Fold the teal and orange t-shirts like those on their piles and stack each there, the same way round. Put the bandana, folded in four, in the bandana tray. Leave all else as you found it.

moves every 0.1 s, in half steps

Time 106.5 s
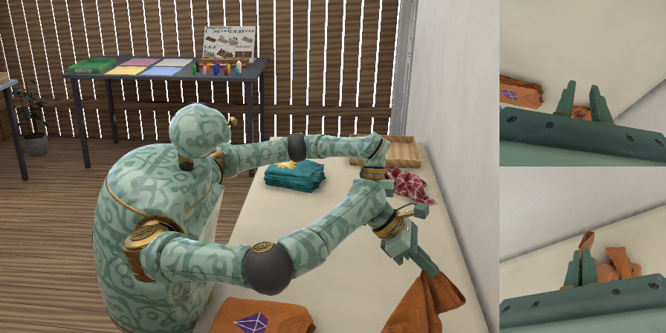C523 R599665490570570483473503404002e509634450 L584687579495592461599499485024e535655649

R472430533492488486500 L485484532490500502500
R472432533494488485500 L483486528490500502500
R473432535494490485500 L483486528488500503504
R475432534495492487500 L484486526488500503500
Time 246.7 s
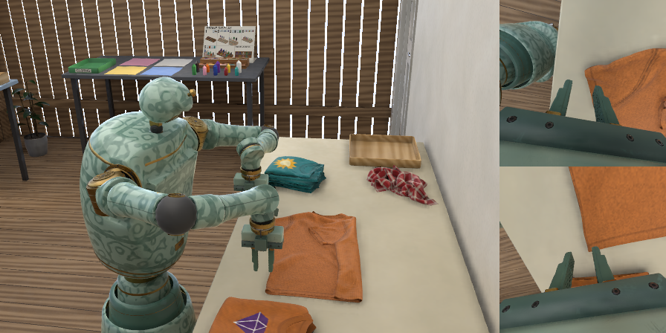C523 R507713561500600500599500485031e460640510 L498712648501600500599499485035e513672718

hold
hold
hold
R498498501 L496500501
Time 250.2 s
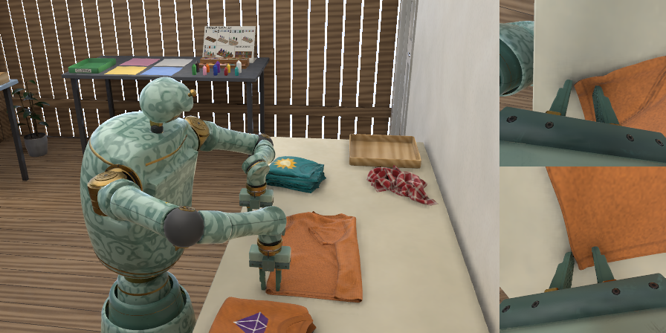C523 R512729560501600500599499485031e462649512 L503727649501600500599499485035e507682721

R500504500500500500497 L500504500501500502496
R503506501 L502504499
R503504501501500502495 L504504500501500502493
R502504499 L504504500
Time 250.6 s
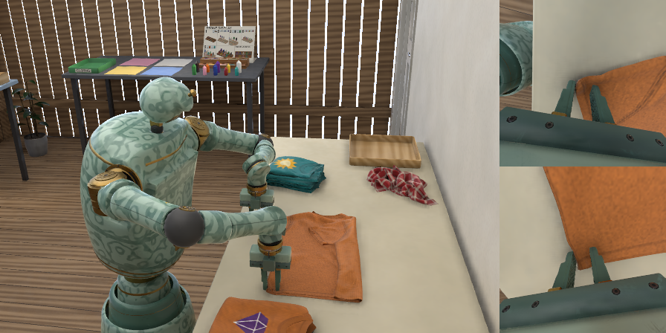C523 R512729560501600500599499485024e463649513 L503727649501600500599500485025e507682721

R504504499501500502496 L504504500500500500496
L506504500
R504506499500500500497 L506504500501500502496
R504506499 L506504500
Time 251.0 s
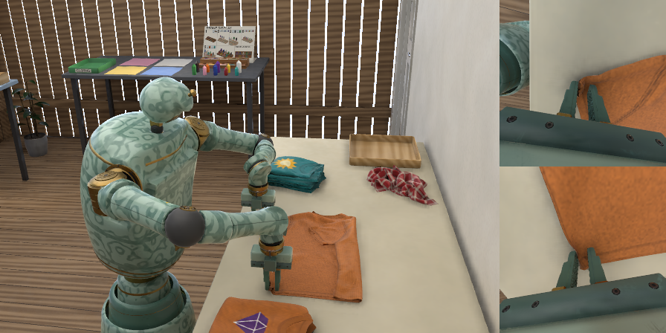C523 R513729560501600501599500485017e463649513 L504727649500600500599500485017e507682721

R504504499500500500496 L506506500500500500495
R506504498 L506506500
R504506499500500500494 L504504500500500500494
R502506499500500500494 L502504499501500502494
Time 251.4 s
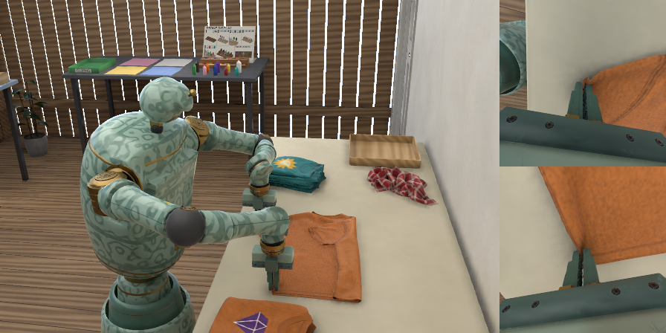C523 R514729559501600501599499485004e463649513 L505727649500600500599500485003e507681721

R500504500499500503495 L500504500501500502495
hold
R500506500500500500500
hold
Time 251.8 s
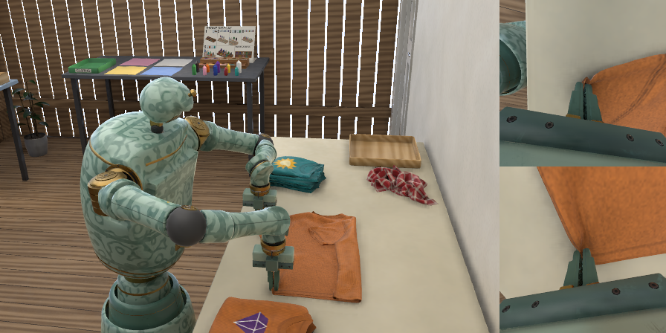C523 R514729559500600500599500485003e463649513 L505727649500600500599500485002e507681721

R500504500
hold
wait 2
R502500499 L502498499
R504496499 L506488500
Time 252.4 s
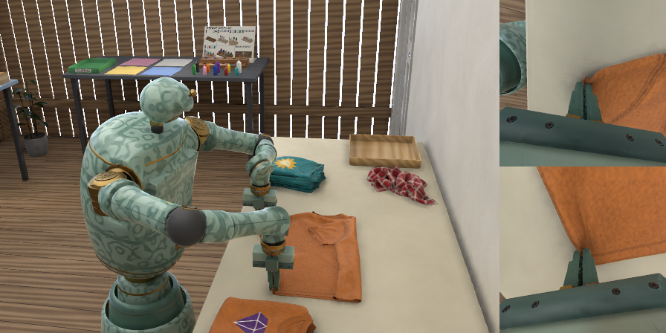C523 R514728559500600500599500485003e463649513 L506727648500600500599500485002e507681720

R506490500 L510474498
R508482499 L514464499
R510478498 L523456497
R513478499501500502500 L528450495
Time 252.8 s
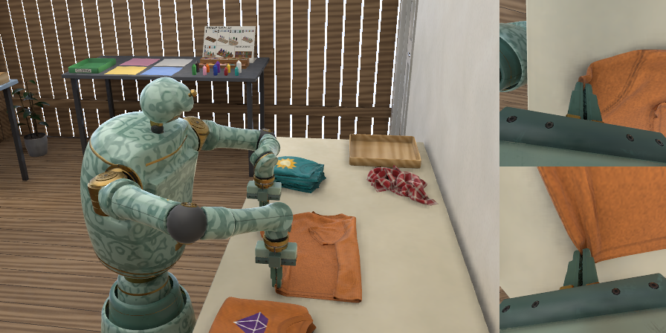C523 R516725559500600500599500485003e464647514 L510719648500600500599500485002e510676720

R514478499 L536444494
R516478498 L543444494
R516480496 L546450492
R518484497 L551460493
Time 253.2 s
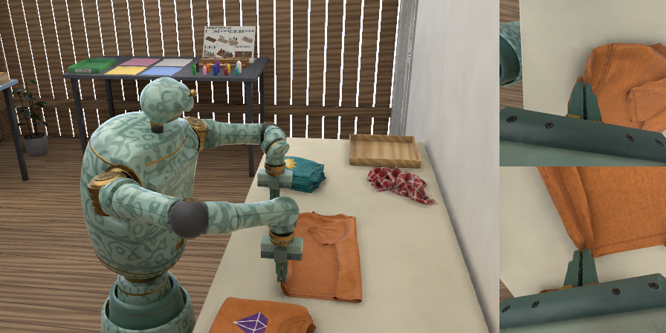C523 R520720558500600501599501485003e465645516 L519707647499600500599501484002e513668718

R523486497 L559466491
R525486497 L565470491e513490480
R525488497 L570474491e512496476
R526492496 L570480491e512496476
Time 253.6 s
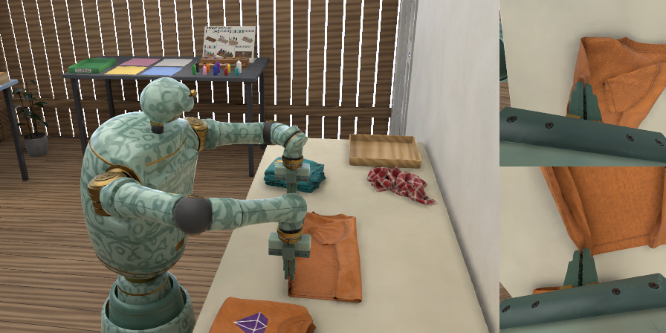C523 R526718558499600501599501485003e467644518 L534701645499600500599501485002e516665713

R527496498 L569492490e512502471
R525500497 L569504490e512512470
R525504497499500498500 L572516491
R525508497 L570522491
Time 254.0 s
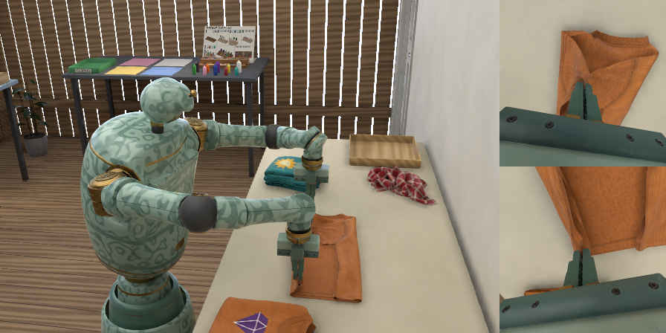C523 R531718557500600500599500485003e470645522 L549702643499600500599501485002e519667707

R523510497 L565528491
R521510498 L560532493500500496500
R519510499 L553536494
R516510498 L545538493
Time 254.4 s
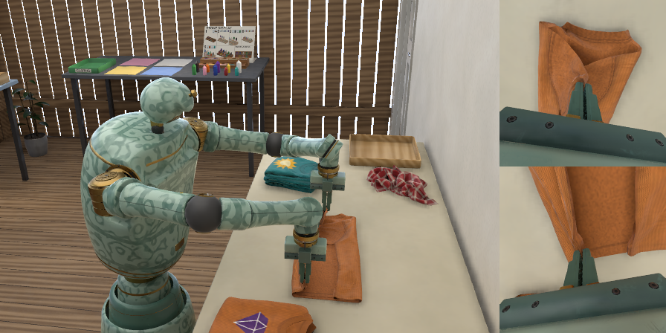C523 R536721557500600500599500485003e473647526 L562709641499600500599501485002e520672699

R514514497 L536542494
R512514497 L531544496
R508510499 L523538497e494530479
R506508500 L513528499
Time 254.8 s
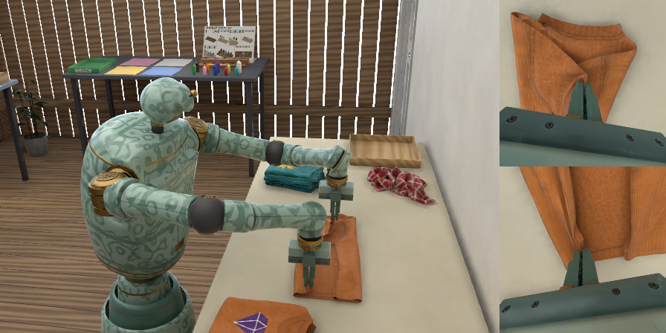C523 R539724556500600500599500485003e474650528 L568718640500600500599500485002e520678693

L504516500
hold
hold
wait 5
R500500500 L502502499
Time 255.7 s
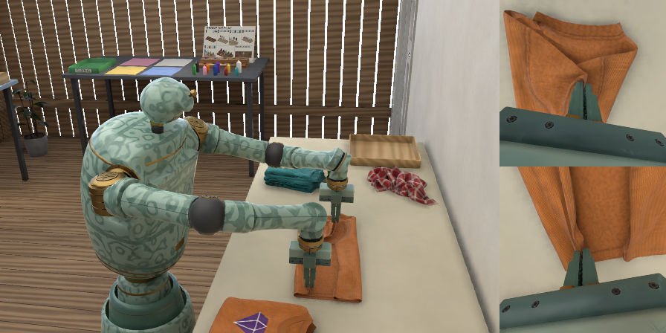C523 R539724556500600500599500485003e474650529 L569719640500600500599500485002e520679692

R500504500 L508508499
R502504499 L510510498
R502504499 L510510498498498501500
R502504499 L510508498
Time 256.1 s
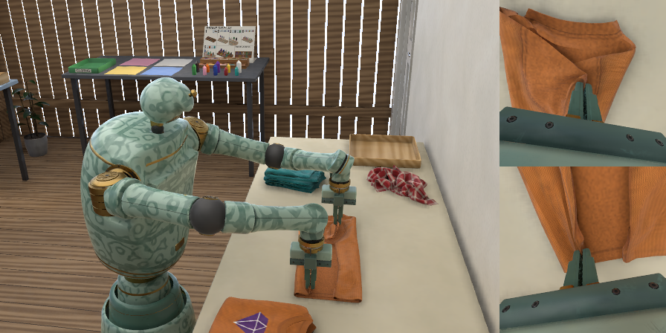C523 R539725556500600500599500485003e475651529 L571721640500600500599500485002e520680690

R502504499500500500511 L508508499500500500512
L506506498
R502500499500500500518 L504502499500500500513
R504498500 L504498499
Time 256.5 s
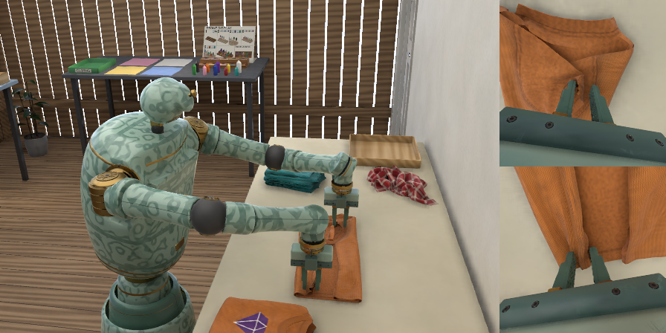C523 R540726556500600500599500485024e475652530 L572723640500600500599500485024e520680688

R508498499 L508498499
R510500498 L510498498
R510500498 L510498498
R514498499 L514498499
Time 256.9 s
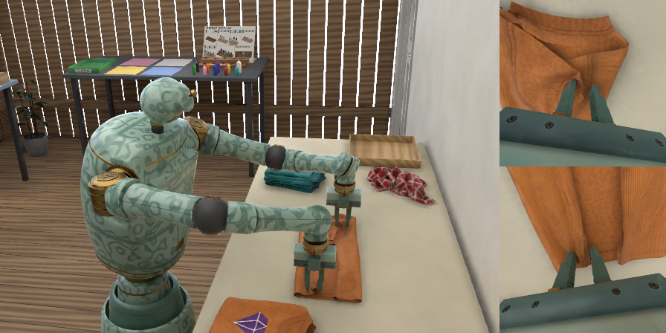C523 R542726555500600500599500485024e476652532 L574723639499600500599501485024e520680686

R521498498 L519498499
R527498498 L525498497
R529496497 L526498496499500498503
R520488496 L517488495
